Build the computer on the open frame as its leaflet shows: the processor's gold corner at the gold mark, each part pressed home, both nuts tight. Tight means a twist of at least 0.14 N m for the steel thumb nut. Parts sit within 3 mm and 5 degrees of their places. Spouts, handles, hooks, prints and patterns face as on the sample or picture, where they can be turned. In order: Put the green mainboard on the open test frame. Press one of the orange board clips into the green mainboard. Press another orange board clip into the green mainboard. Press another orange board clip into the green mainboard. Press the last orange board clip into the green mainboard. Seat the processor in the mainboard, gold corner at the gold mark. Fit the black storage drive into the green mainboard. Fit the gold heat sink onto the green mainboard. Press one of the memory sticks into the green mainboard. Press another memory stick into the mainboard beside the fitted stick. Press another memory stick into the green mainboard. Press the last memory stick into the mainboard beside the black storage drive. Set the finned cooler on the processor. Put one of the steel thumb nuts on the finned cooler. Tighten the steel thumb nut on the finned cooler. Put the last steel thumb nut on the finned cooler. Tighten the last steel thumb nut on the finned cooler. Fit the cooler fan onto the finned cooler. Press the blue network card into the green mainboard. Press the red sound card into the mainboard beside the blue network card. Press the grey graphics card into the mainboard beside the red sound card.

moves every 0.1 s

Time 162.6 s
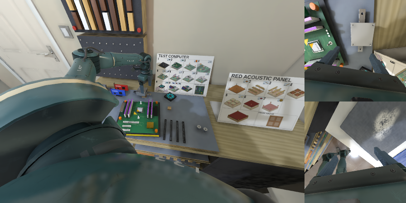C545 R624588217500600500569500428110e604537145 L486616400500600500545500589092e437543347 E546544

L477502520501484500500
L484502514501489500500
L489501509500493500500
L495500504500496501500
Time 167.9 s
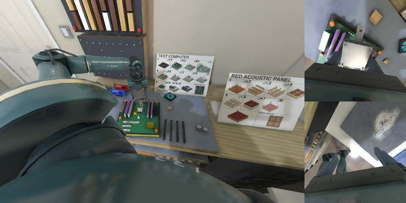C545 R624588217500600500569499428110e604537144 L478610370500600501597500523069e415541334 E546544

L499508478500517500500
L500509480500516500500
L500508484500513500500
L500506490500508500500
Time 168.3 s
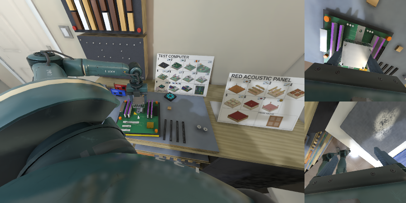C545 R624588217500600500569499428110e604537144 L478614361500600502600500499069e412541332 E546544

L500503495500504500500
hold
hold
hold
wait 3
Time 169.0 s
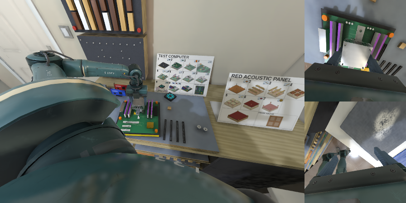C545 R624588217500600500569499428110e604537144 L478615360500600502600500496069e412541332 E546544

L500504500
L500508501
L500510501
L501510500
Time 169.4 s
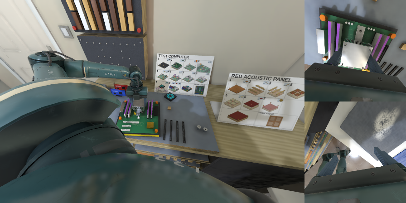C545 R624588217500600500569499428110e604537144 L478618360500600501600500496069e413542333 E546544

L500510499
L500510500
L500510500
L500508500
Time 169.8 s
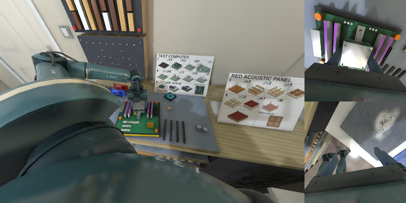C545 R624588217500600500569499428110e604537144 L478623360500600502600500496069e414542334 E546544

L500504500
hold
hold
L500502500500500500510
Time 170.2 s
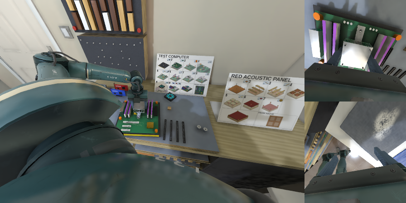C545 R624588217500600500569500428110e604537145 L478624361500600502600500496069e414542334 E546544

L500501500500500500509
hold
hold
hold
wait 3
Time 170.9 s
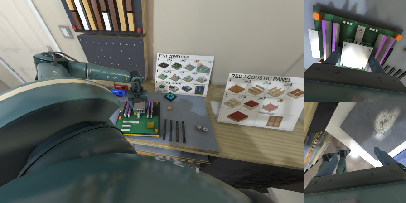C545 R624588217500600500569499428110e604537145 L478624361500600502600500496078e414542334 E546544

L500494499
L500488499
L501479500
L504473499500498500462
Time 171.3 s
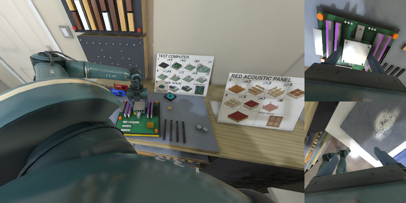C545 R624588217500600500569499428110e604537145 L479619360500600502600500496078e413542333 E546544

L512476495500494500500
L521484492500491500500
L532492489499487500500
Re499500500 L539499487499484500500e529500521
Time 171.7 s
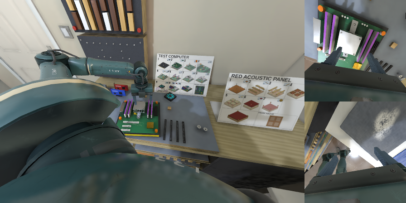C545 R624588217500600500569499428110e604537145 L487611357500600501600500509078e417542337 E546544

L541503486500482500500e534499523
L541504486500482499500
L542506484500482499500
L542507485500482500500
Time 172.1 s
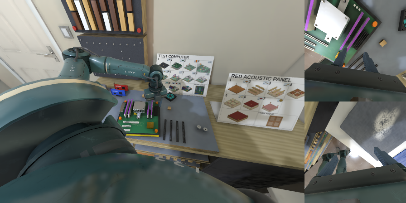C545 R624588217500600500569499428110e604537145 L505613351500600501594500535045e433542346 E546544

L542507485500482500500
L542507485500482499500
L542507485500482499500
L542507485500482500500e544503507
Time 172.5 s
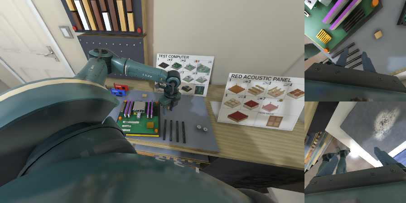C545 R624588217500600500569499428110e604537145 L524616344500600501581499559040e452545351 E546544

L542507485500482500500
L542507485500482499500
L542507485500482499500
L542507486500482500500
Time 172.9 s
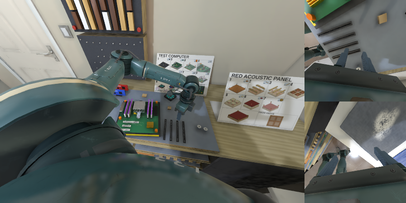C545 R624587217500600500569499428110e604537145 L542619338500600501562499578040e471547351 E546544

L542507485500482500500
L541507485500482499500
L537507487500484499500
L532506489500486499500
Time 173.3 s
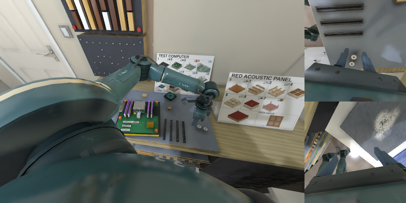C545 R624587217500600500569499428110e604537145 L560622332500600500540500592040e489550347 E546544

L523504492500490499500
L514502495500494500500
L506501498
hold
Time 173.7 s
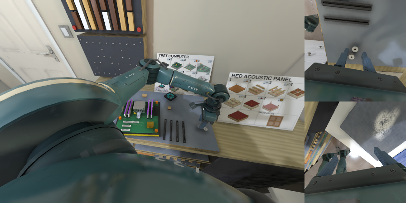C545 R624587217500600500569499428110e604537145 L567623329500600500530500595040e496552344 E546544

L500500500
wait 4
L500504500
L500509500
L500515500
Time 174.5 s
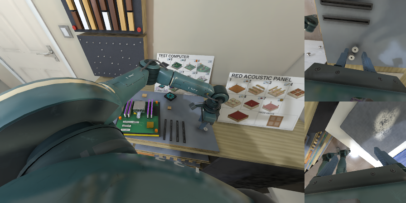C545 R624587217500600500569499428110e604537145 L567625329500600500530500595040e496553343 E546544

L500518500
L500516500
L500511500
L500505500500500499500
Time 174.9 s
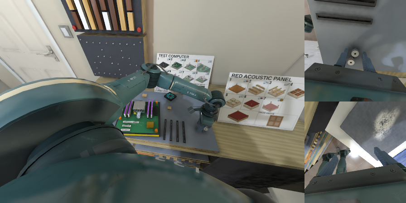C545 R624587217500600500569499428110e604537145 L567631329500600500530500595040e497556342 E546544

L500502500
hold
L500500500500500500460
hold
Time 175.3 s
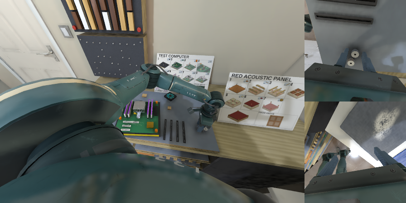C545 R624587217500600500569499428110e604537145 L567632329500600500530500595036e496556343 E546544

hold
hold
hold
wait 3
L500495500
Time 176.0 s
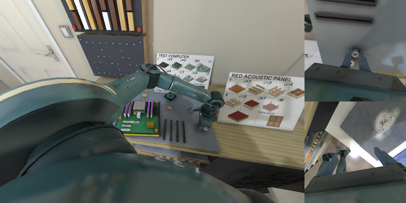C545 R624587217500600500569499428110e604537145 L567632329500600500530500595021e496556343 E546544

L499488500
L497479501500499500500
L494473504500497500500
L485475508500494500500
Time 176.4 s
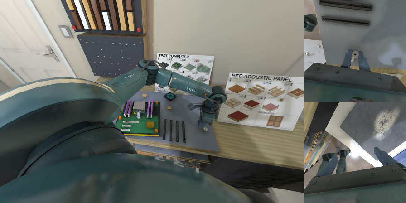C545 R624587217500600500569500428110e604537145 L565624330501600500528499596021e494552344 E546544

L475482513500490501500
L466488518500485501500
L461492521500483500500e461491511
L459493522500483500500
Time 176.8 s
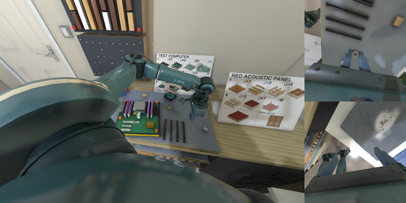C545 R624587217500600500569500428110e604537145 L552618337501600501509499600021e480549349 E546544

L458493522500482500500
L458494522500482501500
L459494522500482501500
L459494522500482500500
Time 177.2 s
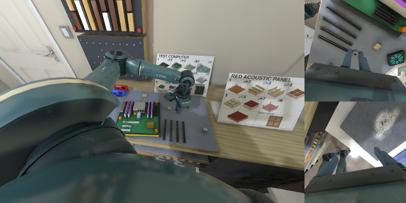C545 R624588217500600500569500428110e604537145 L534616347500600501482499598021e461547351 E546544

L459493522500482500500
L459493522500483500500
L459493523500483500500
L459494522500482500500
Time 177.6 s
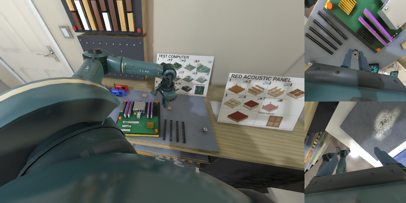C545 R624588217500600500569500428110e604537145 L516612356501600501457499590021e443545349 E546544

L458494522500482500500
L459494522500483500500
L459494522500482501500
L459494522500482501500
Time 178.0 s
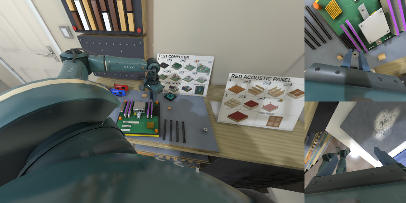C545 R624588217500600500569500428110e604537145 L498610366500600501434499575021e428543343 E546544

L460495522500483500500
L464500519500485500500
L470505516500487500500
L480515511500491500500
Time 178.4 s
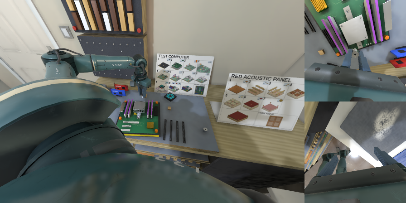C545 R624588217500600500569500428110e604537145 L482610374500600501418500558021e418542337 E546544

L489523506500495500500
L495521503
L499514501
L501507500
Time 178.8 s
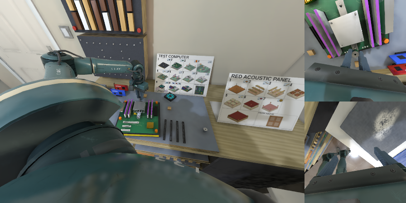C545 R624588217500600500569499428110e604537144 L479618376500600501416500554021e418543337 E546544

hold
hold
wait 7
L500504500500499500500
L500508500
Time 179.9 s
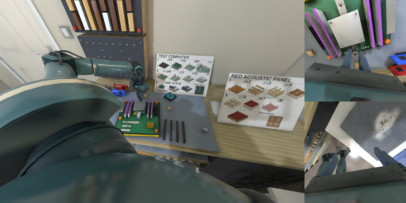C545 R624588217500600500569499428110e604537145 L479619376500600501416499554021e419543337 E546544

L500509500
L500508500
L500505500
hold
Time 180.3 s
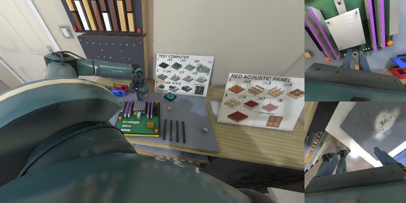C545 R624588217500600500569500428110e604537145 L479622376500600501415499553021e419543338 E546544

hold
L500502500500521500500
L500502500500542500500
L500502500500551500500
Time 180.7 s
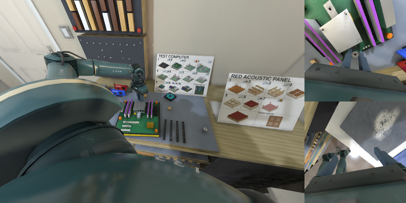C545 R624588217500600500569500428110e604537145 L479622376500600501435499576021e419544338 E546544

L500502500500552500500
L500502500501552500500
L500502500501552500500
L500502500501552500500
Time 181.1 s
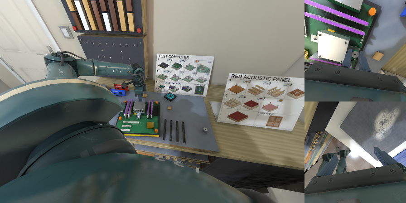C545 R624588217500600500569500428110e604537145 L479622376500600501506499600021e419544338 E546544

L500502500501552501500
Re499500500 L500502500501552501500e501497501
L500502500501552500500
L500502501500553500500
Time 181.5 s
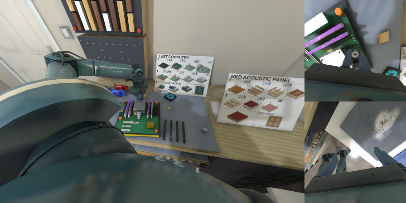C545 R624588217500600500569500428110e604538145 L479622376500600501573499568021e419543338 E546544

L500502501501552500500
L500502501501551500500
L500502501501552500500
L500502501501552500500
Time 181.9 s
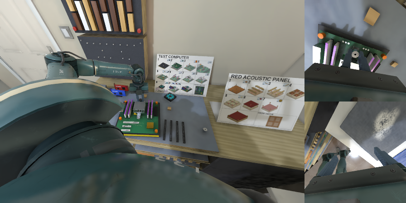C545 R624588217500600500569500428110e604538145 L479622376500600501600500498021e419544338 E546544

L500502501501552500500
L500502501501552500500
L500502501501548500500
L500502501500530500500
